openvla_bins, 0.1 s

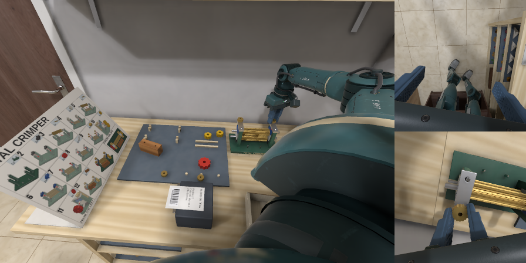R 329 -51 768, 0 76 66, -92 25 -29, 22. L -466 260 148, 0 75 66, 32 -62 71, 110. Base. Head -42 41. Camera 592, 0 -76 -66

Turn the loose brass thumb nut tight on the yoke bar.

128 128 128 128 128 128 1 128 128 128 128 128 128 255 128 128 128 128 128
